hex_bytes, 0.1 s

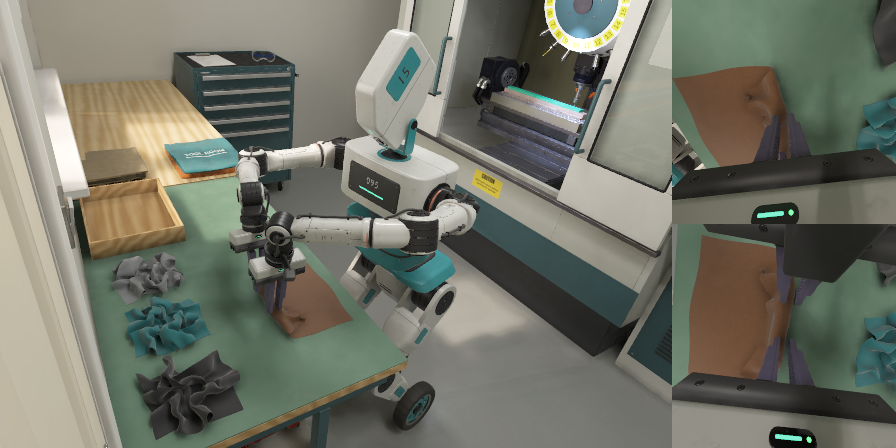R -138 794 977, 12 97 -19, -86 1 -51, 15. L -94 795 900, -6 99 13, -86 1 -51, 15. Base. Camera 837, 4 51 86, 100 -8 0

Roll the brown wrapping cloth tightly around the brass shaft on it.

8017F37FA8317F47F7CDF7FF7F27FA8477F17E2CED800800800
